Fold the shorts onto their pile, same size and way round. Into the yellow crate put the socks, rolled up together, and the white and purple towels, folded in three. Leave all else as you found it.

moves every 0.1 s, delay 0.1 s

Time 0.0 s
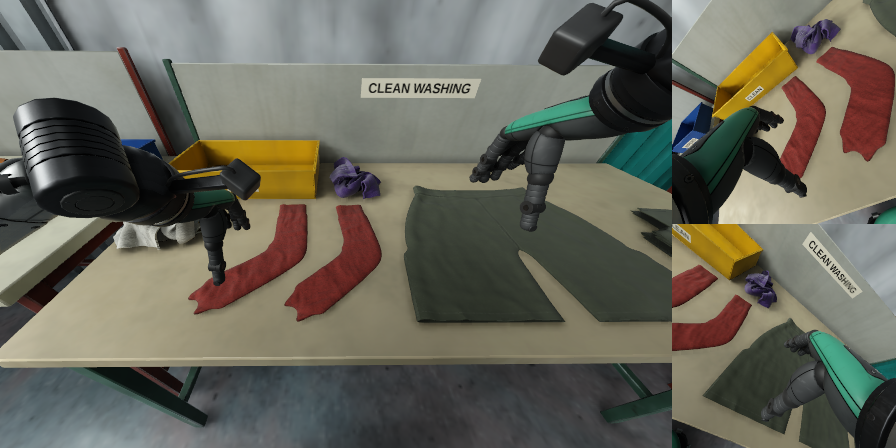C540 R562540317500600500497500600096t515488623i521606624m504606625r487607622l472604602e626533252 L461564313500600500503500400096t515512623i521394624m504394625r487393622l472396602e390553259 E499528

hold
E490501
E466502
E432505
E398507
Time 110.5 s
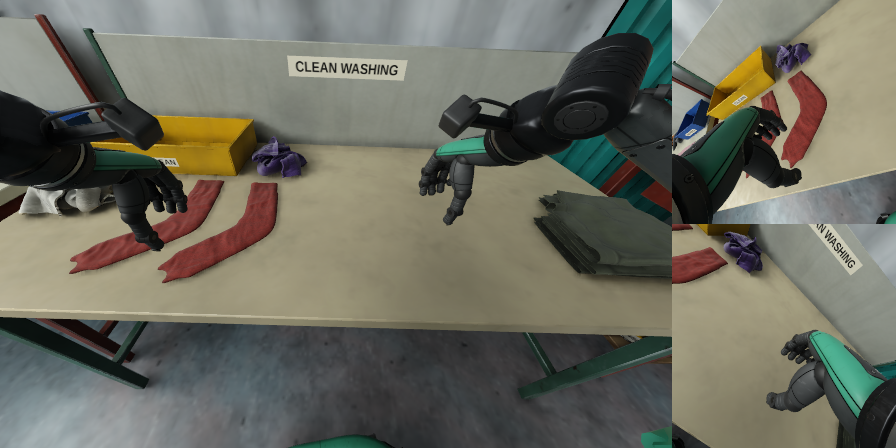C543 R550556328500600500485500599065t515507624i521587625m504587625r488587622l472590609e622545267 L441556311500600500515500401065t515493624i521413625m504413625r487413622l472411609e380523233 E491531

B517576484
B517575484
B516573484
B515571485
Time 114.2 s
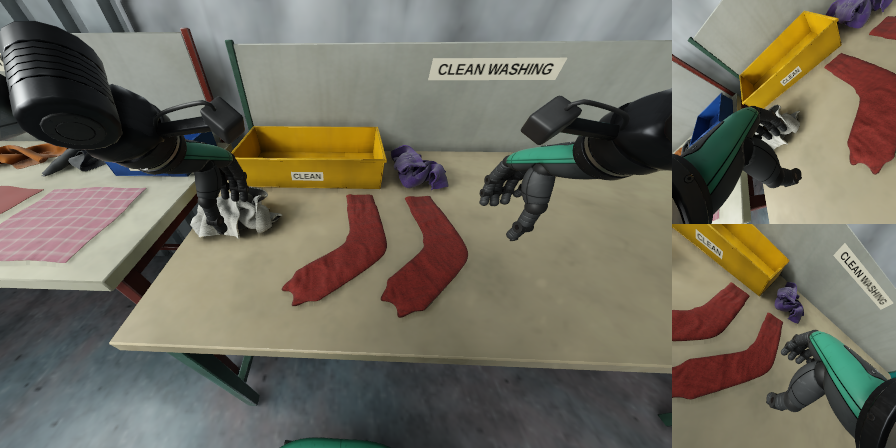C543 R569556317500600500504500600065t515507624i521587625m504587625r488587622l472590609e627545243 L459556322500600500495500400065t515493624i521413625m504413625r487413622l472411609e383523256 E503532

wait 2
R499500506t500505500i500495500m500496500r500496500l501495500 L507500498500501500500t500495500i500506500m500505500r500504500l500503500
R498501513t500506500i500494500m500495500r500495500 L515500496500503500500t500494500r500510500l500509500
R498503522500499500500m500495500r500495500l500495500 L525501494500505500500i500506500m500505500r500504500l500506500
R498505528t500505500i500495500m500495500r500495500l500495500 L532502493500507500500t500495500i500505500m500505500r500505500l500503500
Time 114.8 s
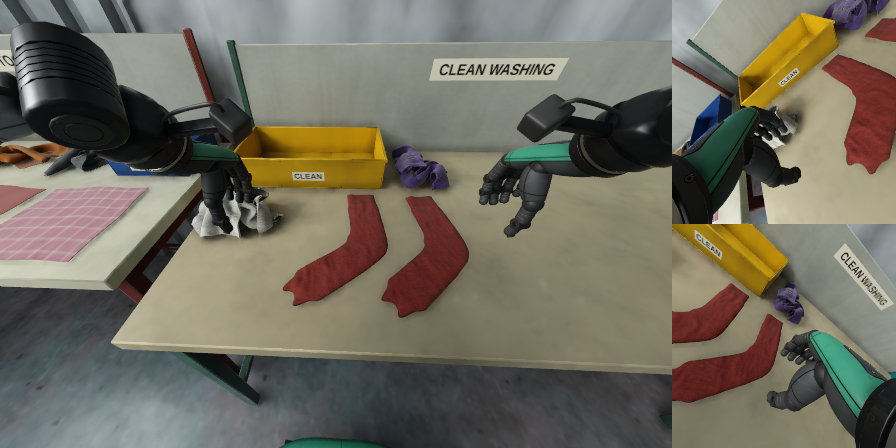C543 R569556320500600500504500600058t515510624i521583625m504584625r488584622l473585609e626546246 L462556321500600500493500400057t515490624i521418625m504417625r487417622l472415610e385522259 E503531

R496507532501499500500t500504500i500496500m500495500r500495500 L538503491501508500500t500501500i500500501m500501500l500502500
R496508534501499500500i500498500m500499500l500497500 L540504490501509499500t500494500i500503500m500502500
R496509534501498500500t500511499i500494500m500497500 L540506490501509499500t500499500i500502500m500502500l500500499e520492523
R496509534t500501500i500499500m500499500 L539507491500509499500t500494500i500504500l500500499
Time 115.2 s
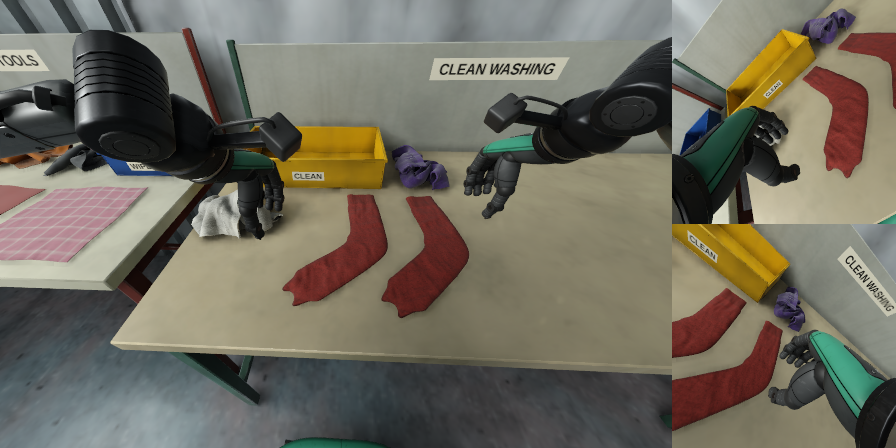C543 R568559332500600500503500600048t515515624i521578625m504578625r488578622l473580609e621550254 L476557318500600501483501402051t515487624i521421626m504420626r487421622l472420610e391520268 E503532

R496510532502499500500t500508499i500495499m500496499 L538508491500509500500t501486498i500508499m500505499
R497511531502499500500t500496500i500502500m499500500 L537510491500509499500t499500500i500499500m500501500l500501500
R497513530m500501500 L536512492501509499500t500504500
R497514529501498500500 L535512493501509499500
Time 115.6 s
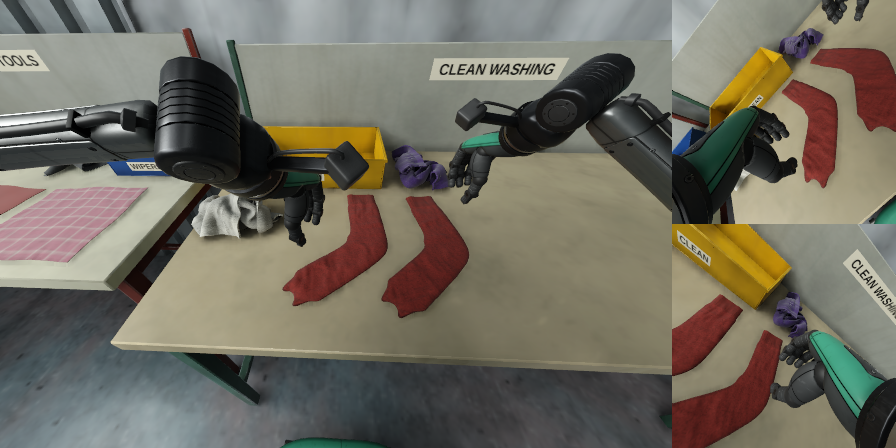C543 R566563345500600501501499600039t515521624i521575625m504576625r488578622l472580609e615553262 L492561314500600501470501405036t516476623i521427625m504424625r487421622l472420609e400518277 E503532

R497514527 L533513493501509499500i500499500e523501517
R498514526501499500500 L532513493500509499500e522500515
R498515525502499500500 L531514494500509499500
R498516524502499500500 L530515495501509500500
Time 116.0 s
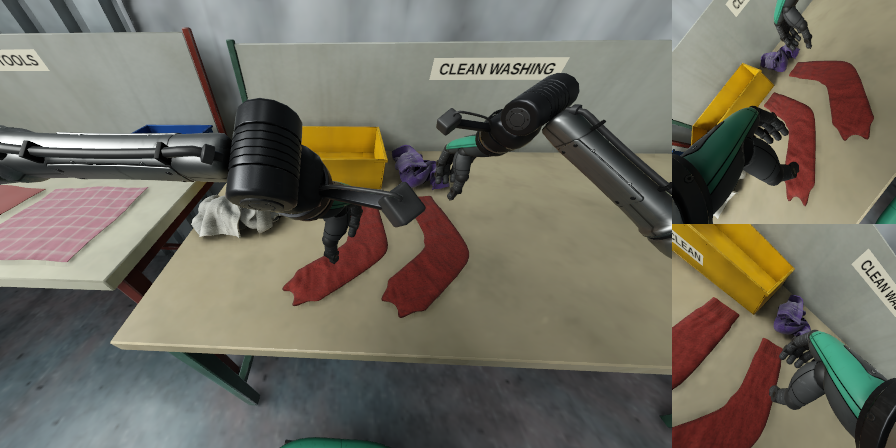C543 R565569357500600501499499600046t515517624i521577625m504578625r488578622l472580609e609555267 L506566312501600502458502409046t515484624i521423625m504423625r487421622l472420609e409519285 E503532

R498517522501498500500 L529516495501509500500
R499517521 L528517496501509499500
R500517520501499500500 L527518496500509499500
R499518519502499500500 L526518497500509499500
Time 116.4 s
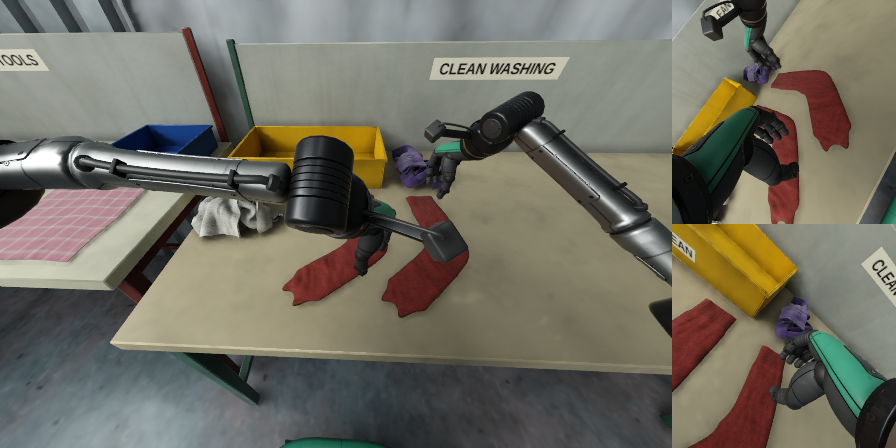C543 R564575366500600502496498600046t515517624i521577625m504578625r488578622l472580609e605557271 L518573310501600502447503415046t515484624i521423625m504423625r487421622l472420609e419522290 E503532

R499518518 L525518497501509499500e518508508
R500518518501499500500e491501506 L524519497501509499500e518507506
R500519516 L522521498501509499500
R500519515501499500500 L521522499500508499500
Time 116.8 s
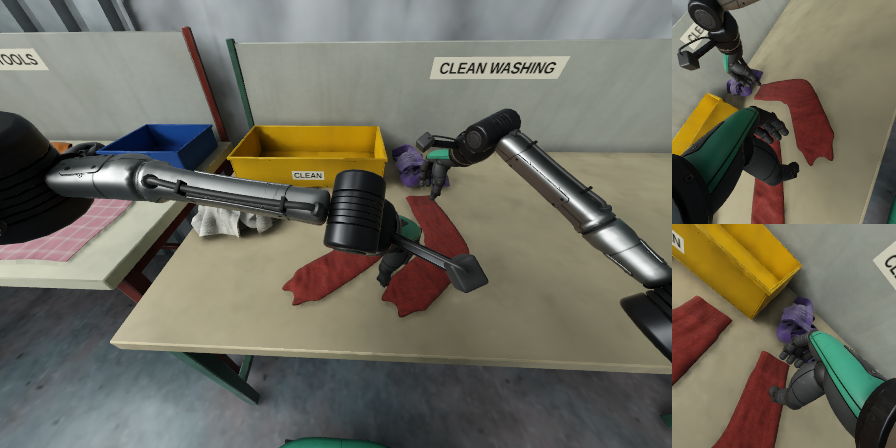C543 R564583374500600503495497600046t515517624i521577625m504578625r488578622l472580609e600558274 L529580309502600503437504423046t515484624i521423625m504423625r487421622l472420609e427525294 E503532

R500522512 L518525499500507500500
R500520510 L515525499500506500500
R500517507 L511522499500505500500
R500512505 L508515500500503499500
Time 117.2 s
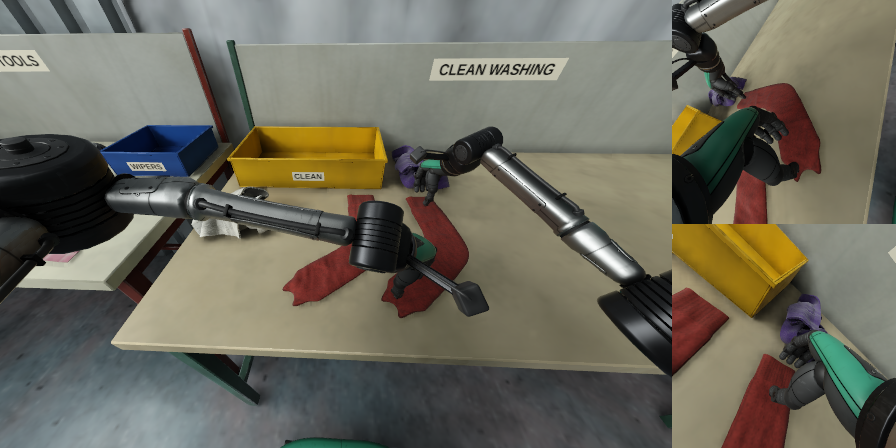C543 R564592380500600504494496600046t515517624i521577625m504578625r488578622l472580609e597560276 L536591309502600503429503430046t515484624i521423625m504423625r487421622l472420609e433531296 E503532

L504508499
hold
R500499499
hold
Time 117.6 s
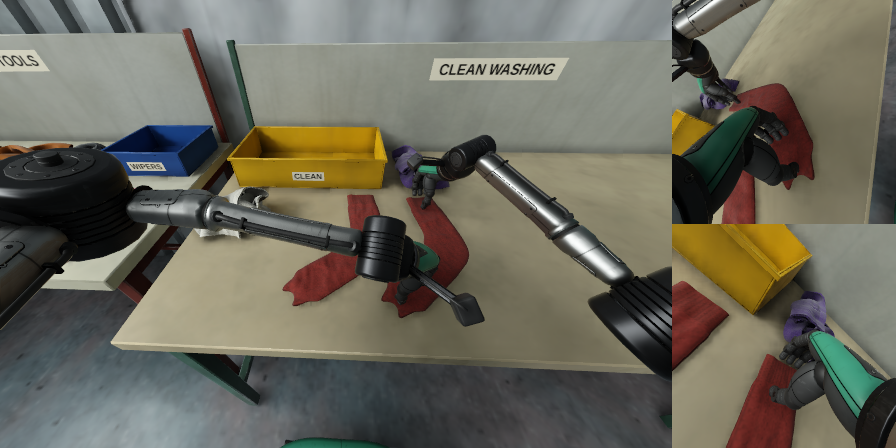C543 R564595381500600504494496600046t515517624i521577625m504578625r488578622l472580609e595561276 L539595309503600502427504432046t515484624i521423625m504423625r487421622l472420609e435534296 E503532

R500500500 L500500500
R500501500 L500502500
R500503500 L500504500
R500505500 L500506500
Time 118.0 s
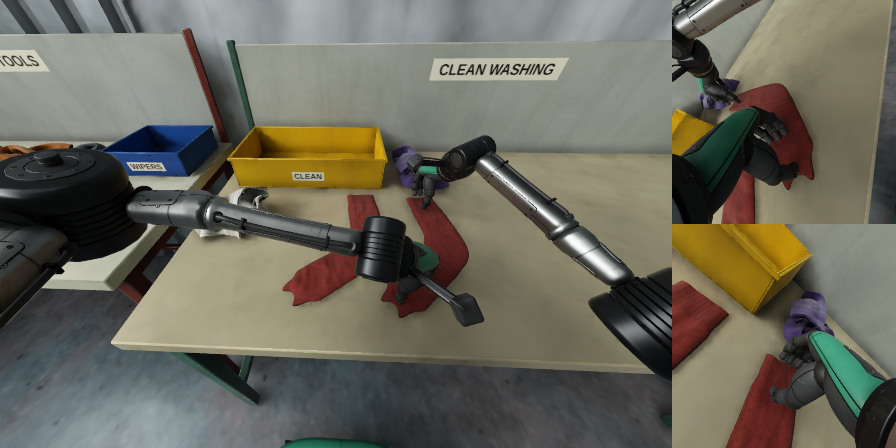C543 R564595381500600504494496600046t515517624i521577625m504578625r488578622l472580609e595561276 L539595309503600502427504432046t515484624i521423625m504423625r487421622l472420609e435534296 E503532

R500505500 L500505500
L500503500
Le501497500
hold
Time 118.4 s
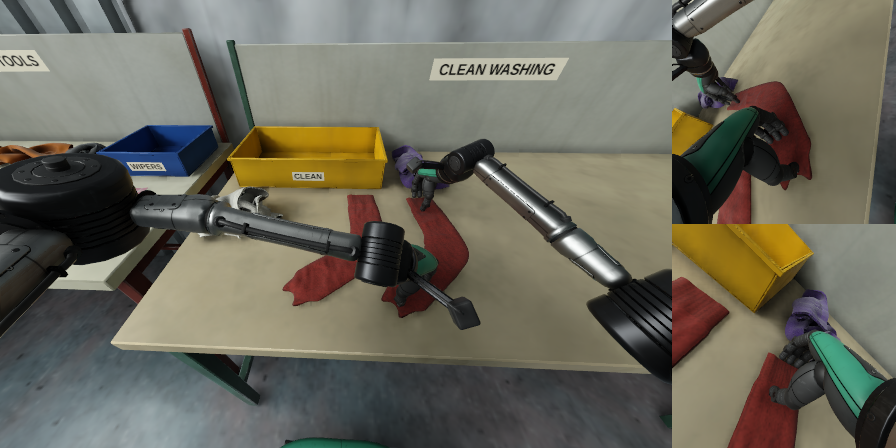C543 R564597381500600504494496600046t515517624i521577625m504578625r488578622l472580609e595561276 L539597309503600502427504432046t515484624i521423625m504423625r487421622l472420609e435535296 E503532

Rt500499501
L500500500500501500500
R500501500 L500501500
R500503500 L500502500t499500501
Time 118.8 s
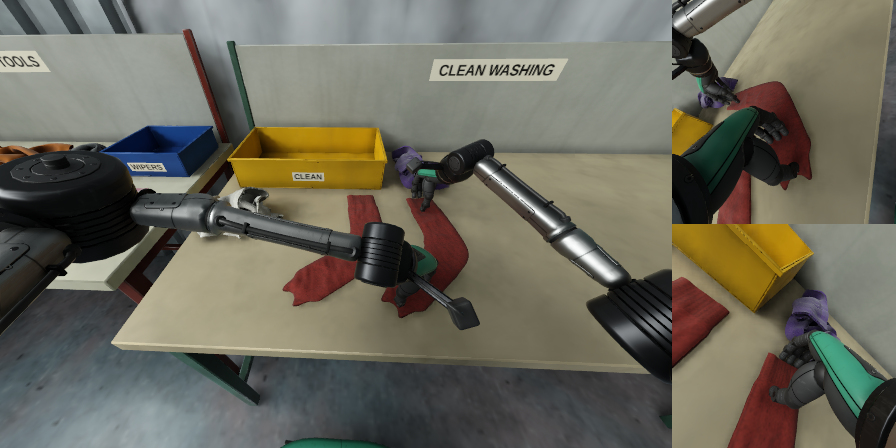C543 R564597381500600504494496600046t515517624i521577625m504578625r488578622l472580609e595561276 L539598309503600502427504432046t515484624i521423625m504423625r487421622l472420609e435535296 E503532

hold
hold
hold
R500503499497500500500
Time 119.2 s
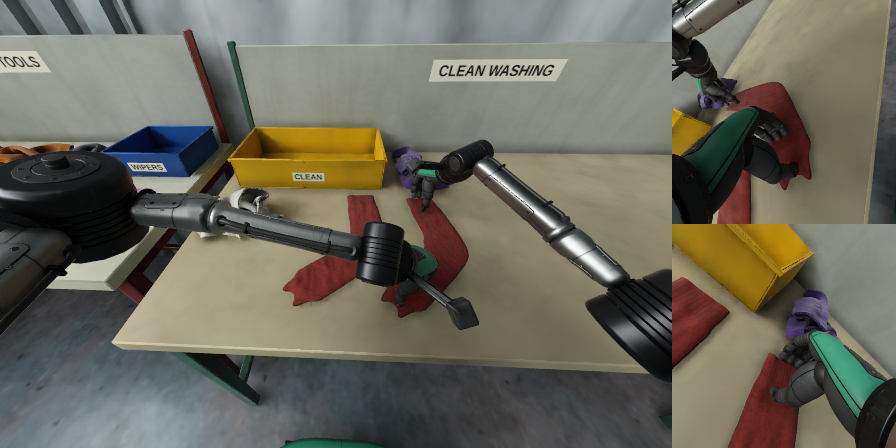C543 R564597381500600504494496600046t515517625i521577625m504578625r488578622l472580609e595561277 L539598309503600502426504432046t515483625i521423625m504423625r487421622l472420609e435535296 E503532

R500503499495500500500
R500503499496500500500
Rt501498500 Lt500501500
hold
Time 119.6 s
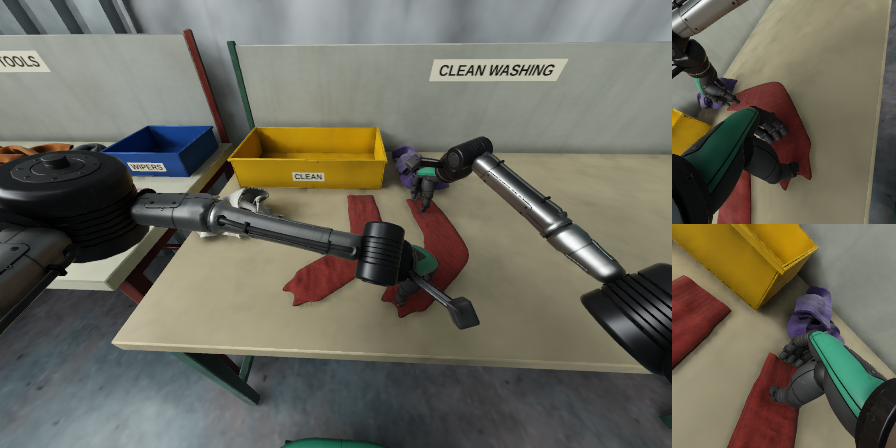C543 R564598381500600499494501600045t515517625i521577625m504578625r488578622l472580609e594560278 L539598309503600502427504432046t515483625i521423625m504423625r487421622l472420609e435535296 E503532

Lt500501499
Rt500502500i500497500m500498500r500497500l500497500 Lt500497500i500502500m500503500r500503500l500504500
R500502499t500505500i500495500m500495500r500495500l500495500 L500503501t500495500i500505500m500505500r500506500l500507500
R500502498r500495500l500495500 L501502501m500505500
R501502498t500505500i500495500m500495500r500495500l500495500 L502503502t500495500i500504500m500505500r500506500l500506500
R501502498t500505500i500495500m500495500r500495500l500495500 L502503502t500495500i500504500m500505500r500506500l500506500
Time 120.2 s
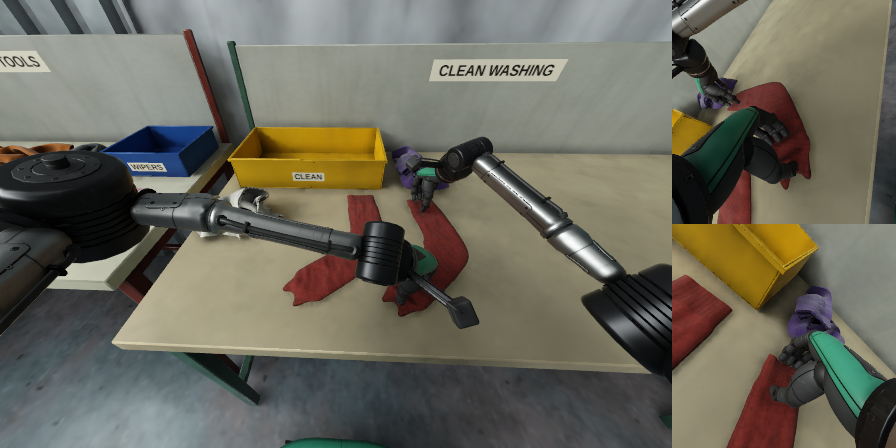C543 R564598380500600499494501600039t515519625i521573625m504574625r488573622l472576609e594561278 L539598309503600502427504432039t515481625i521427625m504427625r487426622l472426609e435535297 E503532

R501502498501500500500t500505500r500495500l500495500 L502503502i500504500m500505500r500506500l500505500
R501502497t500505500i500495500m500495500r500495500l500495500 L502503502t500495500i500504500m500505500r500506500l500505500
R501502497t500505500i500495500m500495500r500495500l500495500 L502503503t501495500i500504500m500506500r500506500l501505500
Rt500505500i500495500r500495500l500495500 L502502503t501495500i500504500m500506500r500506500l501505500
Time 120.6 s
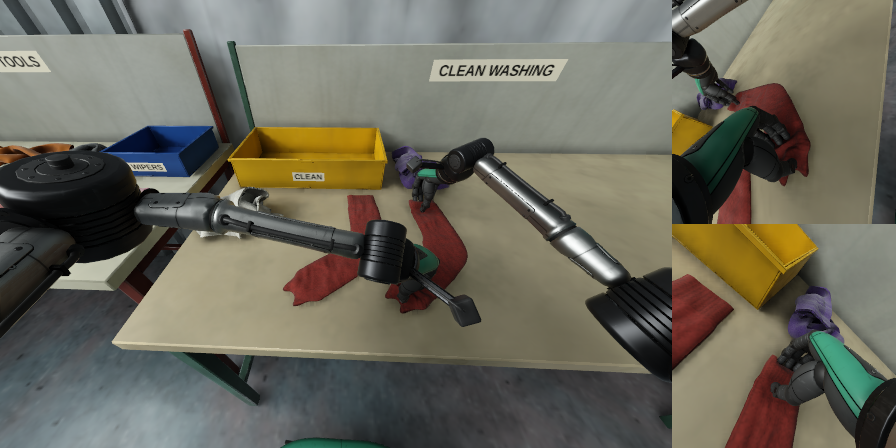C543 R564597379500600500494500600030t515523625i521568625m504569625r488567622l472570609e595561277 L540598310503600502426504432030t514477624i521432625m504433626r487433622l472433609e436535297 E503532

R500502498t500505500i500495500m500495500r500495500l500495500 L502502502t501495500i500504500m500506500r500506499l500505500
R500502498501500500500t500506500i500495500m500495500r500495500l500495500 L502503502t500495500i500504500m500506500r500506499l500504500
R500502497t500506500i500495500m500495500r500495500l500495500 L502502502t500495500i500504500m500506500r500506500l500504500
R501502497t500506500i500495500m500495500r500495500l500495500 L502502502t500495500i500504500m500506500r500505500l500504500
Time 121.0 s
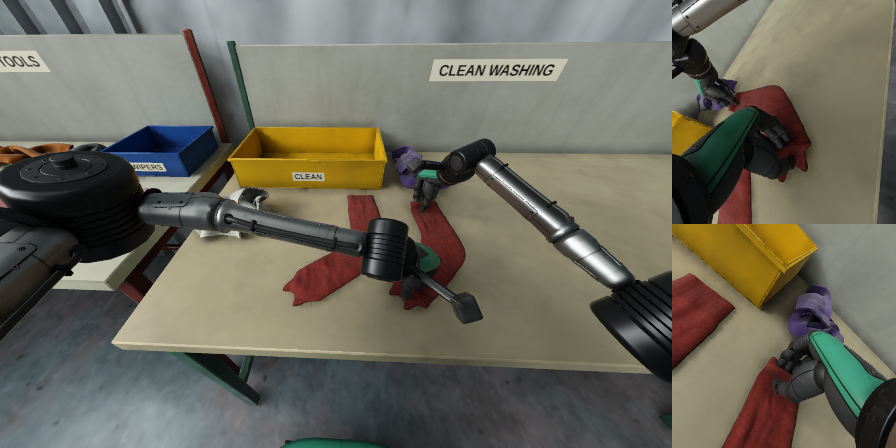C543 R564597378500600500494500600018t515529625i521561625m504562625r488561622l472563609e596562276 L541598311503600502426504432018t515471624i521437625m504440626r487441621l472439609e437535297 E503532

R501503498t500506500i500495500m500495500r500495500l500495500 L502503502t500495500i500504500m500506500r500505500l500504500
R501503498t500506500i500495500m500495500r500495500l501495500 L502502502t500495500i500504500m500506500r500506500l500504500
R501503498t500506500i500494500m500495500r500494500l501494500 L501502502t500495500i500504500m500506500r500505500l500504500
R501503498501500500500t500507500i500494500m500495500r500494500l500494500 L501503502t500495500i500504500m500506500r500505500l500504500
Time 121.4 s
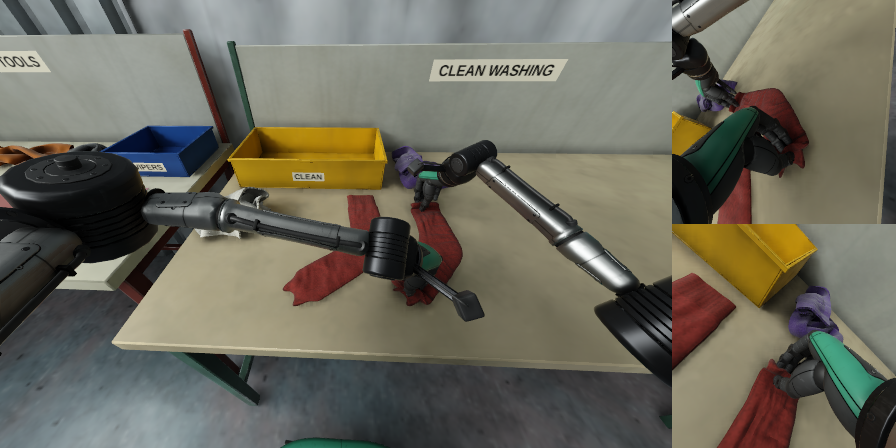C543 R564597377500600501494499600006t515535625i521556626m504556625r488555622l472557609e597562275 L542598312503600503426504432006t515466625i521442625m504447626r487448622l472444609e438535297 E503532

R501503498t500507499i500494499m500495500r500494500l500495500 L502503502t500494499i500505500l500505500
R501503497t500509499i500493498m500495500l500496500 L502503502t500493499i500505500m500504499l500505500
Rt500504499i499496499m500494500 Lt500497499i500505500m500501499
Rt501509497i499494498m500497498 Li500506499
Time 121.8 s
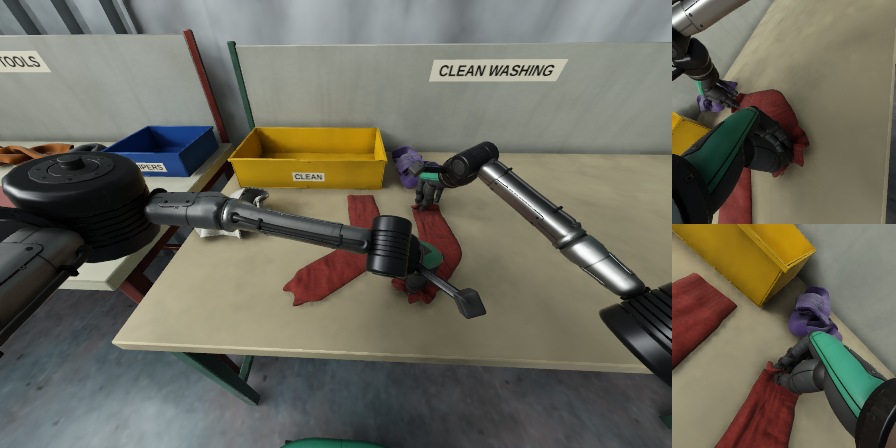C543 R565597376500600502494498600000t514538626i522553626m504553626r488548622l472551609e598563274 L542598312503600503426504432001t514465625i521446626m504451626r487452622l472449609e438535297 E503532

Rt502516495i498489496m500495497 Li500507498r500501500
Rt502523492i498486495m501494496 Lt501489497i499504498m500503499
Rt503524492 Lt502482495i499506497m501505498
R501501500i499486495 L500501501t503477492i499509496m501507497
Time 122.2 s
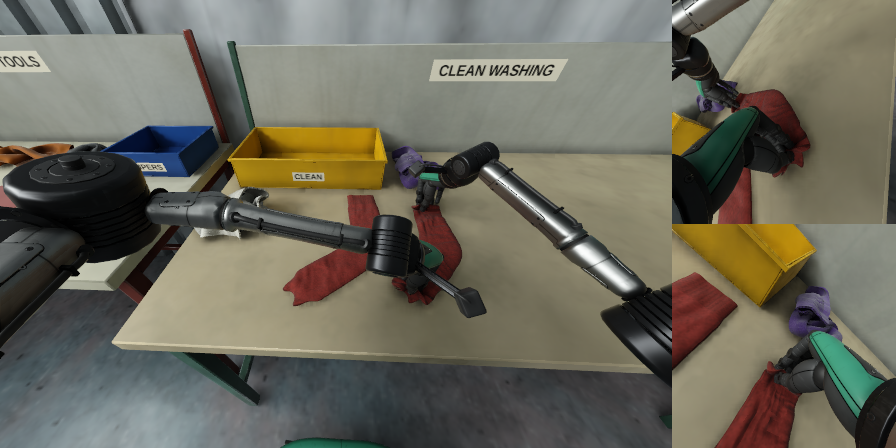C543 R565597376500600502494498600000t514538626i521553626m504552626r488548622l472549609e599563274 L542598312503600503426504432000t514465625i522449626m504451626r487453622l472451609e438535297 E503532

R501498500 L500498501
R501494500t503523491 L500493501
R500489500 L500489501
R500485499 L500485501
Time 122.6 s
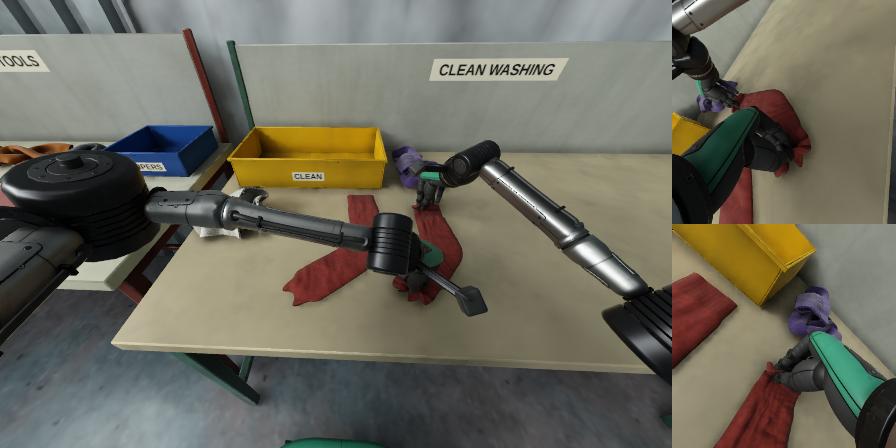C543 R565596376500600502494498600000t515539626i522552626m505552626r488548622l472549609e599562273 L542597312503600502426504432000t515463625i522448626m504451626r487453622l472451609e438535297 E503532

R500483498 L500484500
R500484499 L500485500e499489500
R500486499 L500487500
R500489499 L500489501
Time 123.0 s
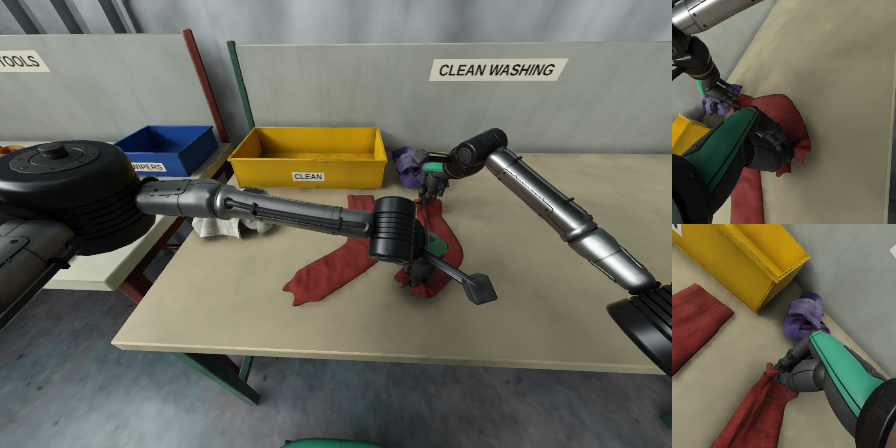C543 R565590375500600502494498600000t515538626i522551626m505552626r488547622l472549609e599560274 L542590313503600502427504432000t516462625i522448626m504451626r487453622l472451609e438531297 E503532

R500491499 L500491501
hold
hold
hold
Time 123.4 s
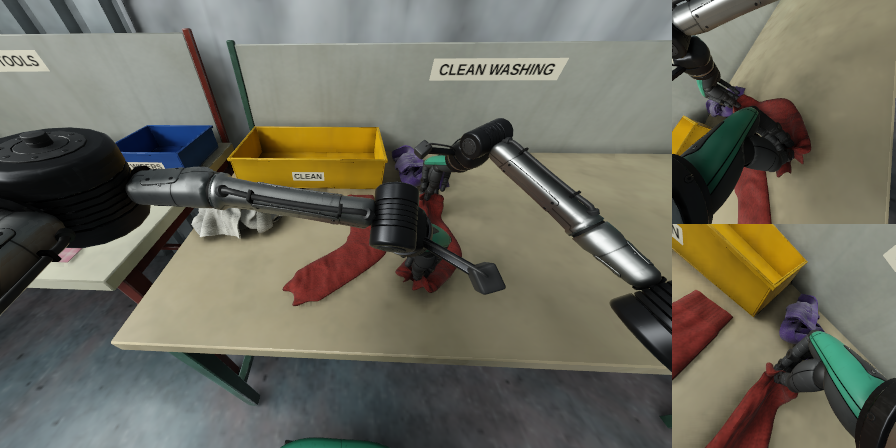C543 R565587375500600502494498600000t515538626i522551626m505552626r488547622l472549609e599559274 L542587313503600503426504432000t516462625i522448626m504451626r487453622l472451609e438529297 E503532

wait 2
R499496497500501500500 L498497497
R498493494 L497493494
R498489491 L495488491
R497486490500501500500e507495497 L493486489500501500500
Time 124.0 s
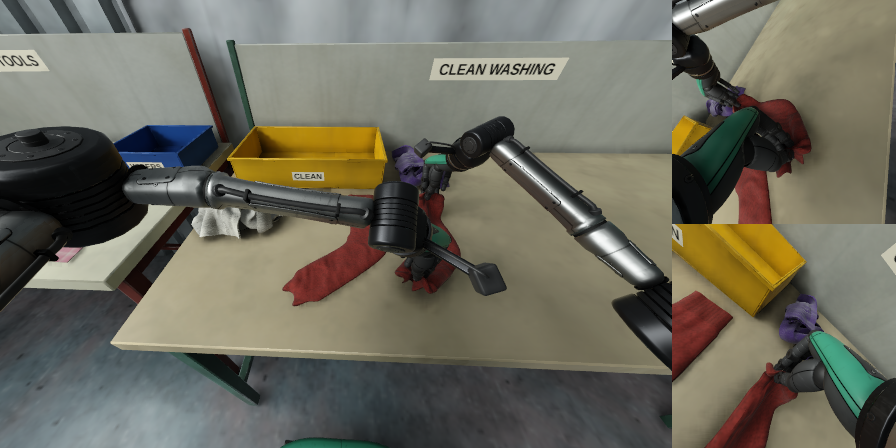C543 R564585374500600502495498600000t515538626i522551626m505552626r488547622l472549609e600559274 L542586312503600502426504432000t516462625i522448626m504451626r487453622l472451609e437529296 E503532

R495484489 L491484489
R494483489500501500500 L490484489500501500500
R492484489500501500500 L490484490500501500500
R492484491 L489485491500502501500
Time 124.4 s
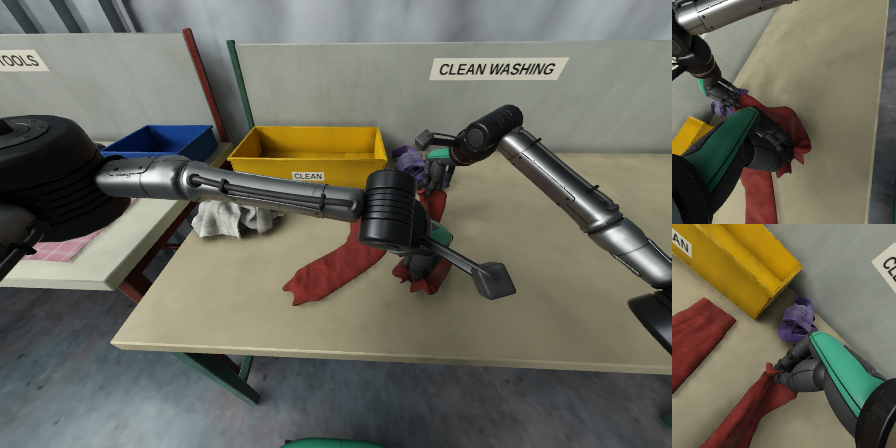C543 R562579370500600502496498600000t515538626i522551626m505552626r488547622l472549609e602557273 L538580308503600503426504433000t516462625i522448626m504451626r487453622l472451609e433526295 E503532

R492485493500501500500 L488486493
R491486494 L488487494500502500500e488490495
R490487495499502500500 L488487495e487491495
R490488495 L488488496500501500500
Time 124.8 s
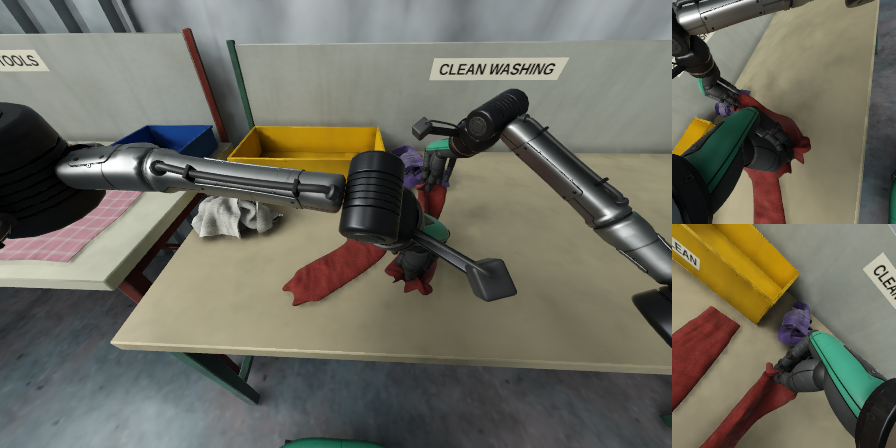C543 R559573367500600502497498600000t515538626i522551626m505552626r488547622l472549609e602556274 L534574305503600503424504435000t516462625i522448626m504451626r487453622l472451609e428523294 E503532

R489490496 L487490497
R489490498500501500500 L487490498500501500500
R489492499 L487492498500502500500
R488493499500501500500 L487493499
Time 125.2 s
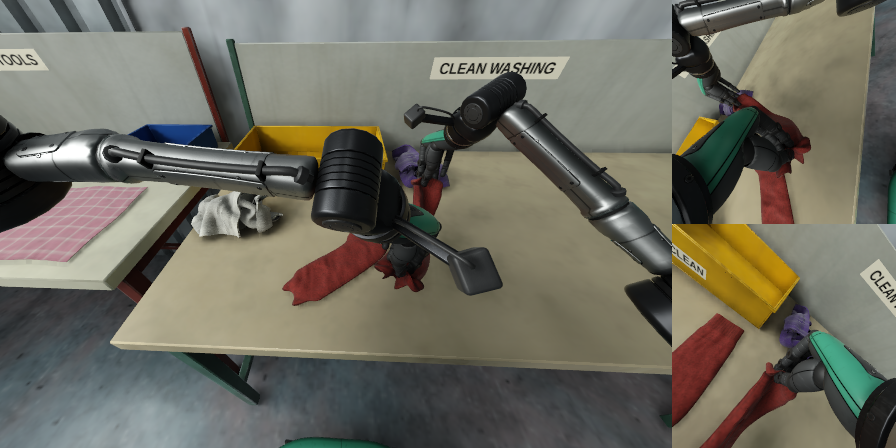C543 R555569365500600502499498600000t515538626i522551626m505552626r488547622l472549609e600554276 L529569303503600503424504436000t516462625i522448626m504451626r487453622l472451609e423520292 E503532

R487494500500501500500 L486494500
R487494501 L486495501499501501500
R486495504500501500500 L485495504
R484496506 L484496507
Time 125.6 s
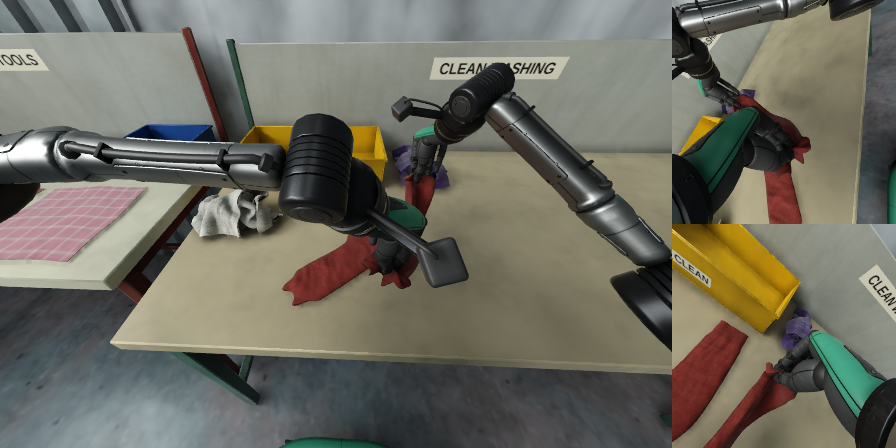C543 R550566365500600502501498600000t515538626i522551626m505552626r488547622l472549609e597553278 L523567303503600503422504437000t516462625i522448626m504451626r487453622l472451609e417520289 E503532

R484498508 L484498508
R485500508 L485500507
R487505506 L487505506
R489510505 L489511505e489504494
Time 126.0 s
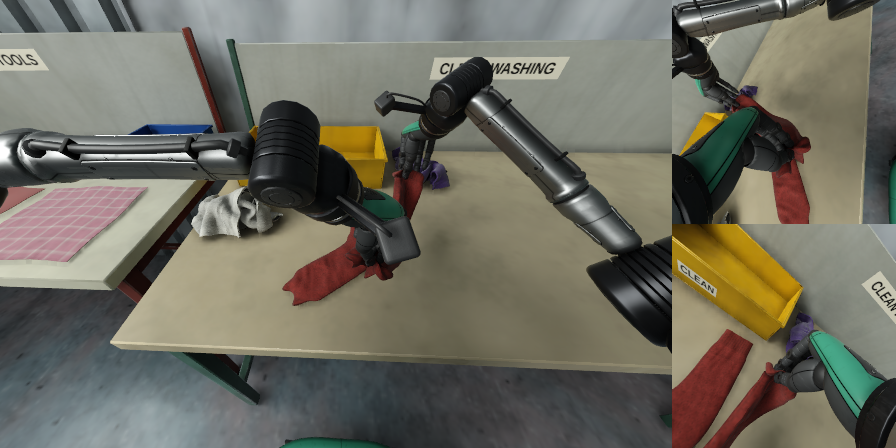C543 R544565368500600501501499600000t515538626i522551626m505552626r488547622l472549609e592552282 L517566306503600502422504437000t516462625i522448626m504451626r487453622l472451609e411521286 E503532

R490515504 L490515504500500500500e489504494
R490516504 L491515505
R489516504 L490515505
R490515505 L490514505
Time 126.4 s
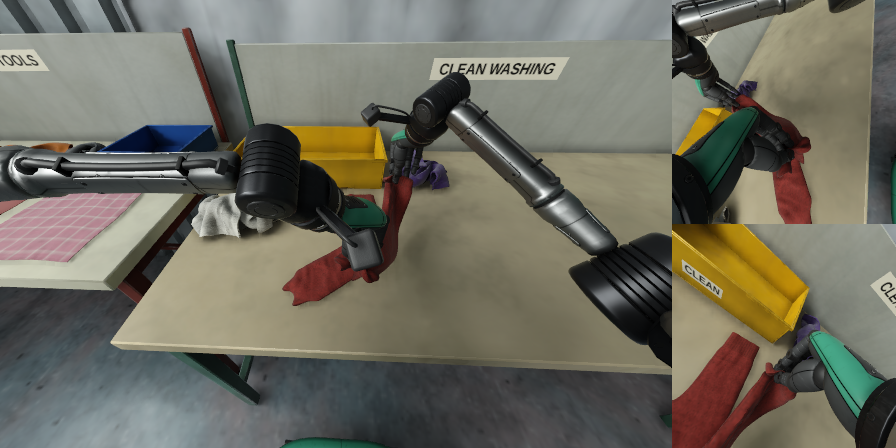C543 R539571370500600502501498600000t515538626i522551626m505552626r488547622l472549609e589554283 L512571308503600502422504437000t516462625i522448626m504451626r487453622l472451609e407523284 E503532

R489513505501500500500 L489514504
R489512505 L489513504
R489513504 L489513504
R489513504 L489513505
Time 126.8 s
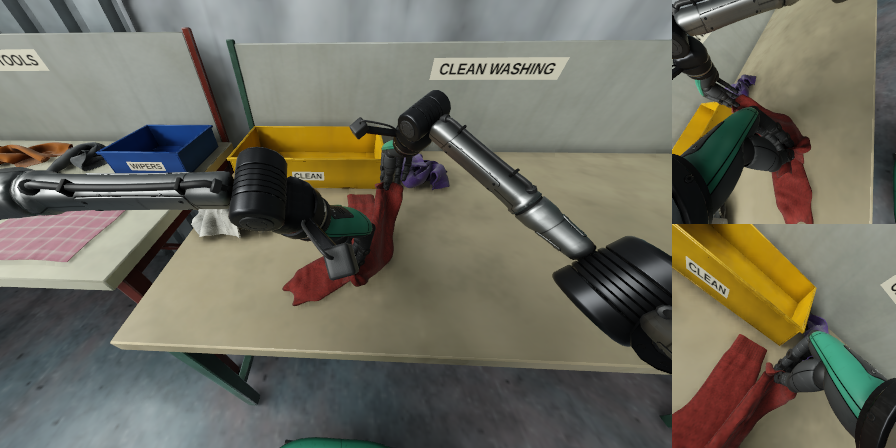C543 R535577372500600502501498600000t515538626i522551626m505552626r488547622l472549609e585556283 L508577310503600502422504437000t516462625i522448626m504451626r487453622l472451609e403527281 E503532

R489513505e493500503 L490513505
R489513505 L489513506
R488512505 L489512505
R489513505 L489512505
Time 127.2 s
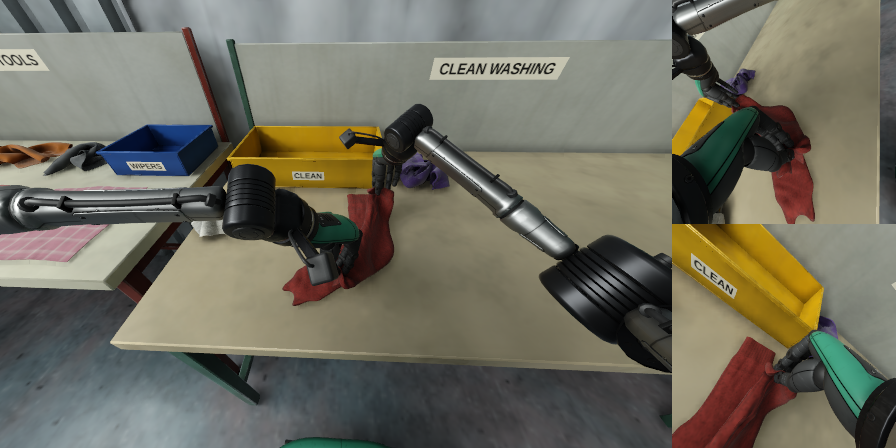C543 R530582374500600502501498600000t515538626i522551626m505552626r488547622l472549609e582556285 L503583312503600502422504437000t516462625i522448626m504451626r487453622l472451609e400530279 E503532

R489512505 L489512505
R489513505 L488512506
R488512505 L489512505500500499500
R488512505 L489513505
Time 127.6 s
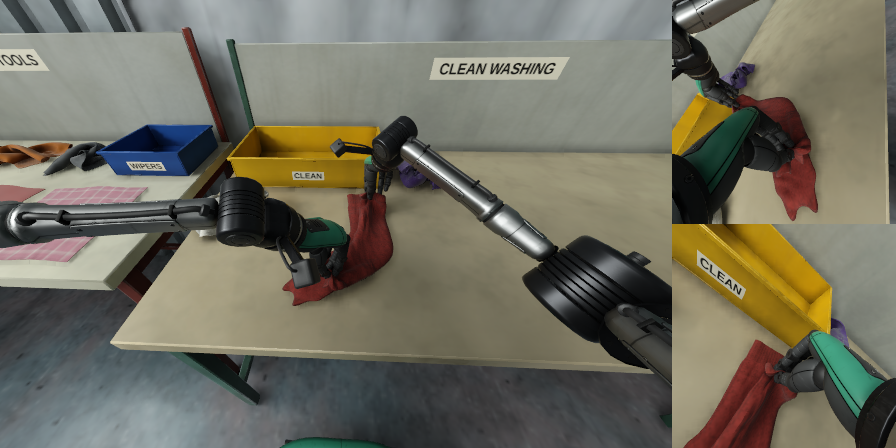C543 R526587376500600502501498600000t515538626i522551626m505552626r488547622l472549609e578558285 L499588314503600502422504437000t516462625i522448626m504451626r487453622l472451609e397532276 E503532

R489510505 L489511505
R490509504 L490509505
R492508503 L492507503
R494506502 L495505502
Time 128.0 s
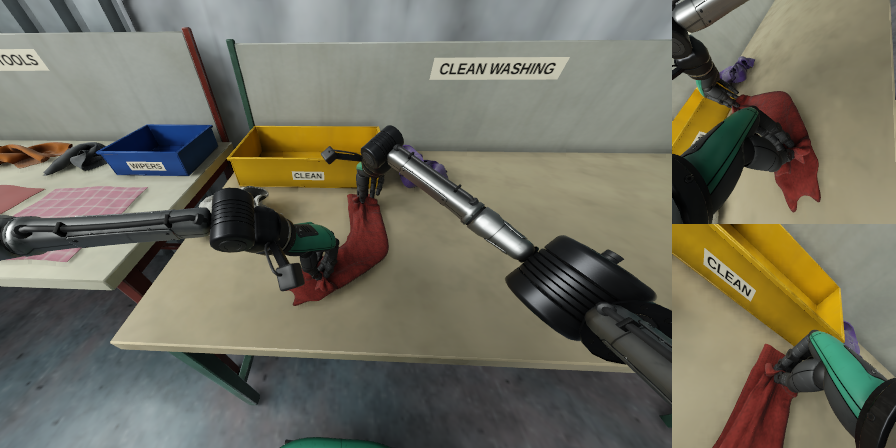C543 R521592378500600502501498600000t515538626i522551626m505552626r488547622l472549609e573558286 L494592316503600502422504437000t516462625i522448626m504451626r487453622l472451609e394534273 E503532

L497503501
hold
hold
hold
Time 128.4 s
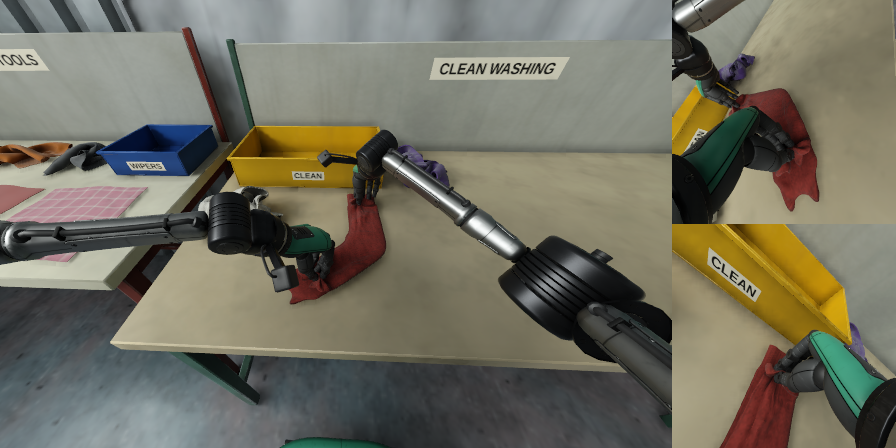C543 R520594379500600502501498600000t515538626i522551626m505552626r488547622l472549609e571559287 L493594317503600502422504437000t516462625i522448626m504451626r487453622l472451609e393535272 E503532

hold
hold
L501499500
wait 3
R500502500 L500502499
R500504500 L500504499e500499500
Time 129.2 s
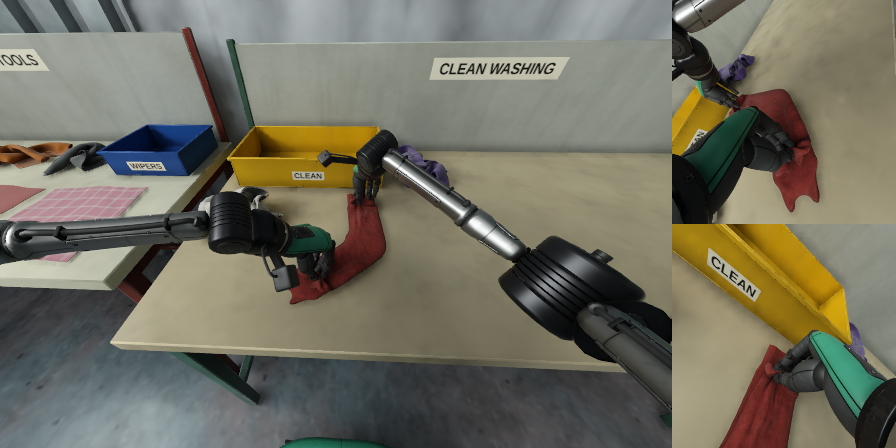C543 R520594379500600502501498600000t515538626i522551626m505552626r488547622l472549609e571559287 L493594317503600502422504437000t516462625i522448626m504451626r487453622l472451609e393535272 E503532

R500506500 L500505499e501498501
R500505500 L500505500
hold
hold
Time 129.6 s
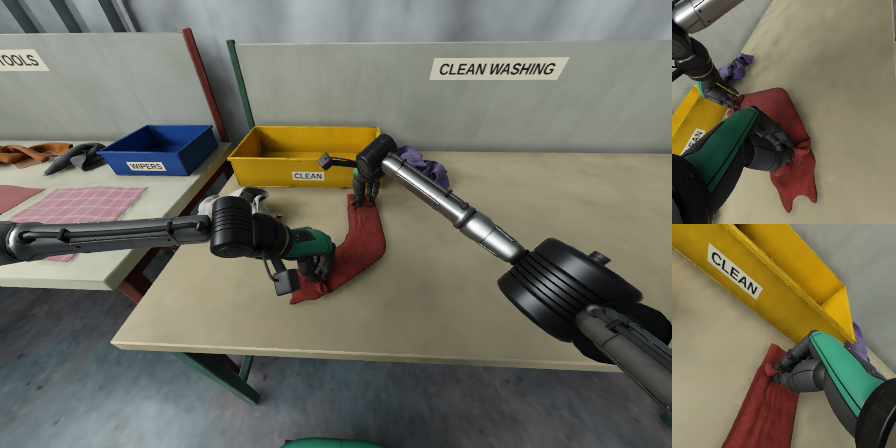C543 R520596379500600502501498600000t515538626i522551626m505552626r488547622l472549609e571560286 L493596317503600502422504437000t516462625i522448626m504451626r487453622l472451609e393534273 E503532

hold
R500500501t502520492i498490496m500495497r500502500l499502500 L499500499t501483494i498507497m500504497r500498500l500498501
R500500502t501505497i499506501m499507499r499508500l498509501 L498500499t500497498i499495500m500492500r500492500l497489502
R500500503t500485499i499520501m499518500r499527502l498521501 L498500498t500515500i499482501m500479500r499476501l498478502
R500499503t501478499i499525501m500522500r499527501l500525500 L498500498t500523500i499475500m500475501r500475501l501472499
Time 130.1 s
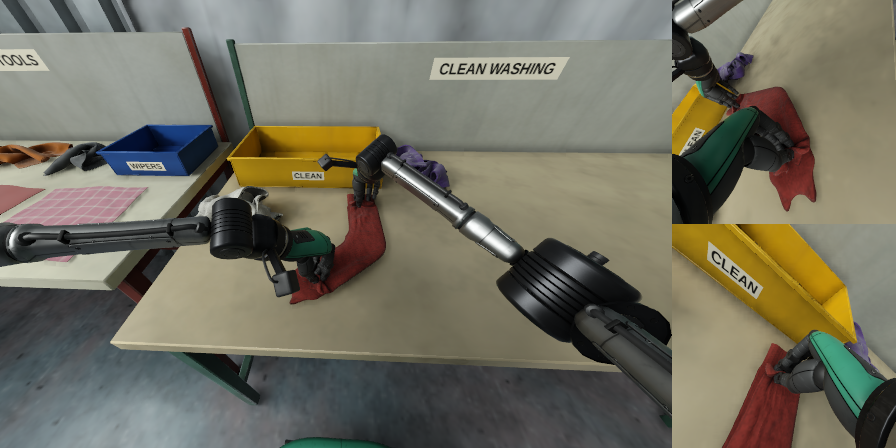C543 R520596379500600502501498600000t514538625i521551626m504553625r487550622l471552610e571559286 L493596317503600502422504437000t515462625i522447626m504449626r487451622l471448610e393535272 E503532

R500499503t501475500i499522499r501518499l501519499 L498500498t500523500i499479499m500482499r501482500
R500499503t500486500i500513498m500512500r501508498l501511499 L497500498t500512500m500488499r501490499
R500500502t500496500i500505499m500506500r501505499l502507499 L497500498r500493499l501496499
R500499502 L498500498m500497500
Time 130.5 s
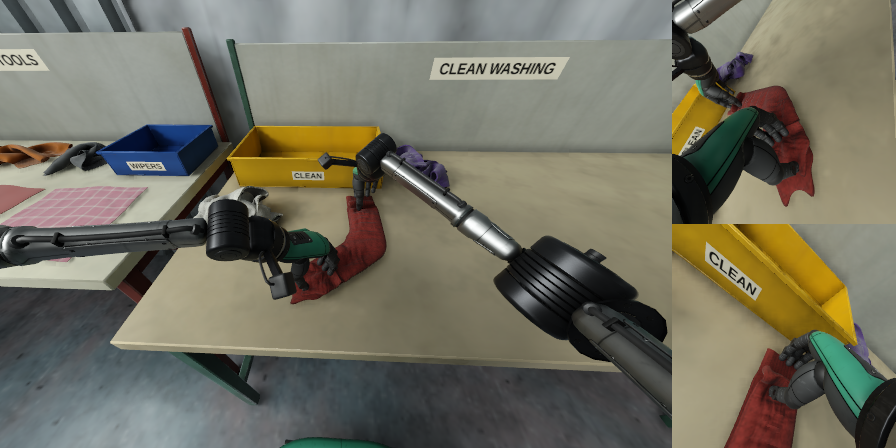C543 R520596381500600502501498600046t515515625i520577626m504575626r487575622l471577610e570559287 L492596316503600502422504437045t515484624i521423625m504425625r487426622l472421609e392535271 E503532

R500500503r500502500 L498500498r500497500
R500500503 L498500498
R500500503 L498500498
R500499502 L498499498
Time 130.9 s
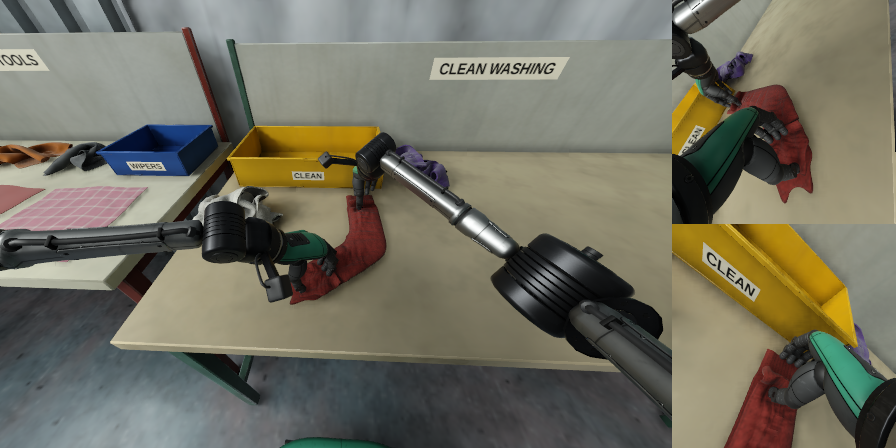C543 R520596382500600502501498600048t515515625i521579626m504578626r488579622l473581609e569558287 L491596315503600502422504437048t515485625i521421625m504422625r487421622l473419609e392535270 E503532

R500499503 L498499498
R500500503 L498500498
R500500503 L497500498
R500499502 L497500498
